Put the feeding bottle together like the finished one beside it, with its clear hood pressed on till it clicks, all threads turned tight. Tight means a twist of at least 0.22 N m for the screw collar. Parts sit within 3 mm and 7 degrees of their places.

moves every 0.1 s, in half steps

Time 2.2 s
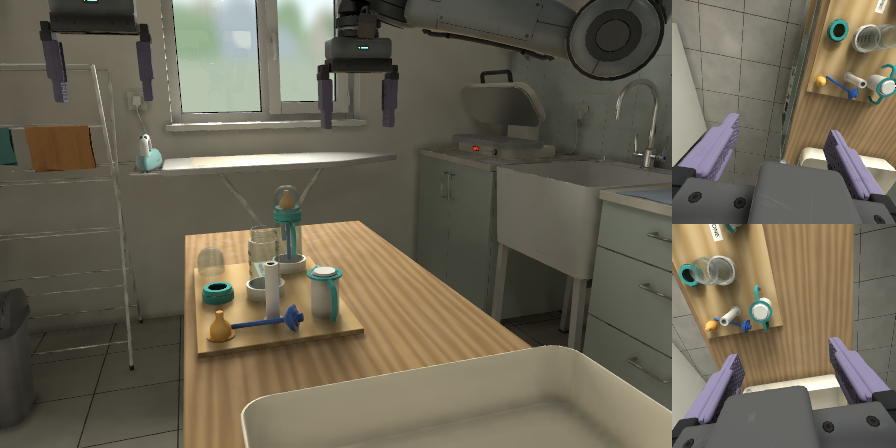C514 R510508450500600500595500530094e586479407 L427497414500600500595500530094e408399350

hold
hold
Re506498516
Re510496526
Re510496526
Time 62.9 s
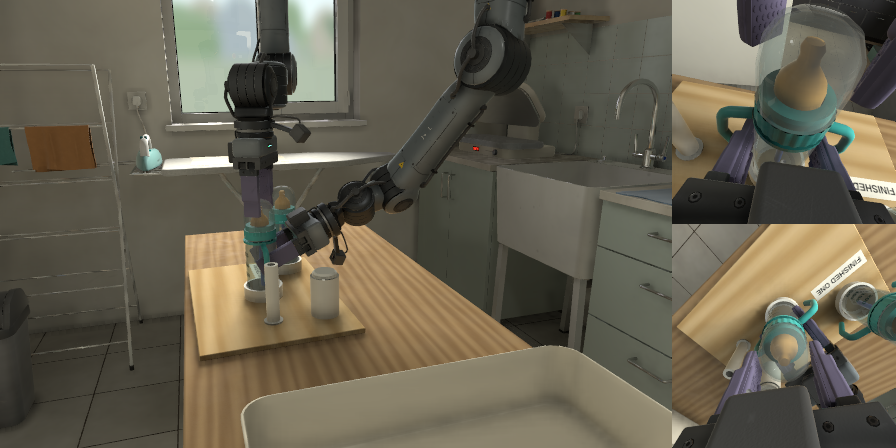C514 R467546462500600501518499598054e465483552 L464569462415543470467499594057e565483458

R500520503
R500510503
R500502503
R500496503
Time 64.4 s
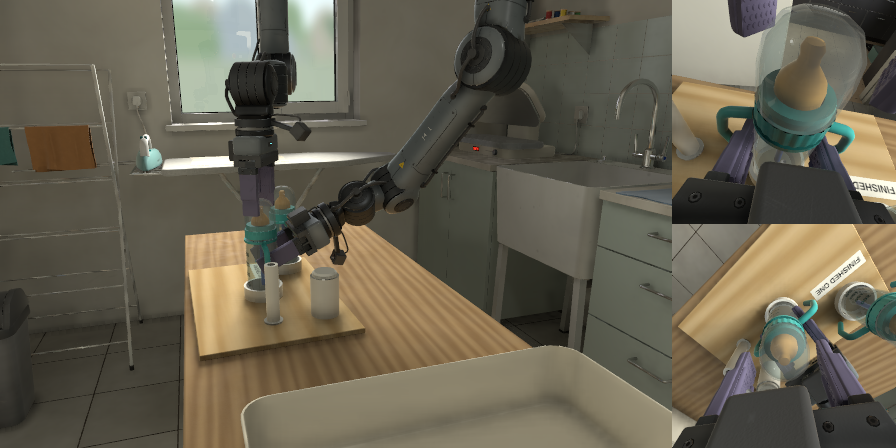C514 R467545463499600500518500598068e465483553 L464569462415543470467500594057e565483458

R500508500500492500500
R500514500500486500500
R500524500500478500500
R500530500500470500500
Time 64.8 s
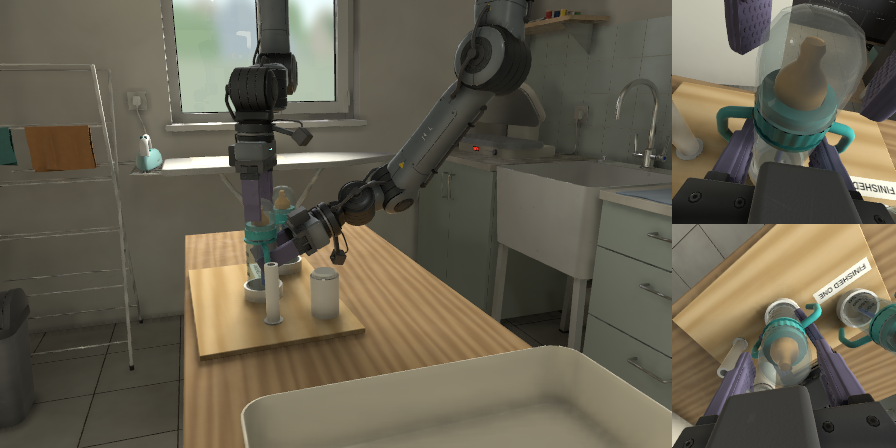C514 R467548463499600500508500600068e465483552 L464569462415542470467500594057e565483458

R500534500499468499500
R500532500499470499500
R500524500500476500500
R499516501500476500500
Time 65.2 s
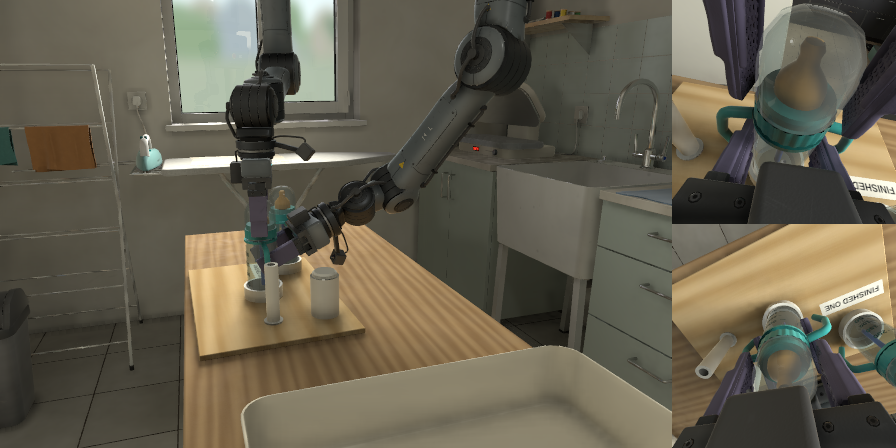C514 R467555463500600500486500599068e467483552 L464569462415542470467500594057e565483458

R499508501500446500500
R500504500500410500500
R499500499500396500500
R499500499500392500500
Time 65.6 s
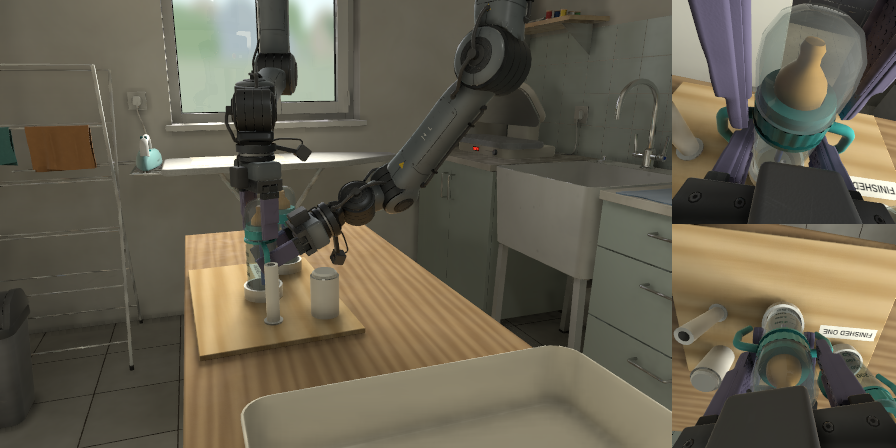C514 R466556463499600500433500575068e465483552 L464569462415542470467500594057e565483458

R500500500500392500500
R500500500501392499500
R500500500501392499500
R501500499499392499500 L500500500
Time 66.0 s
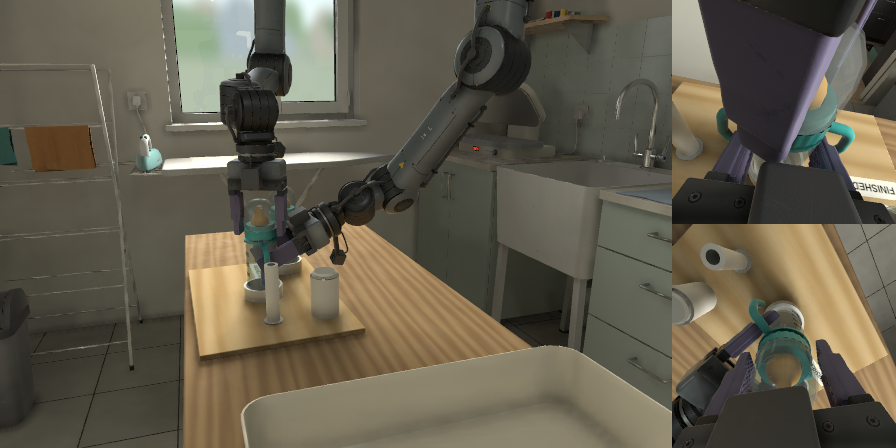C514 R467556463500600500400500501068e461483549 L464569462415542470467500594057e565483458

R500500500500394500500e472502474
R500500500500392500500
R499500499501392499500
R500500503501392499500
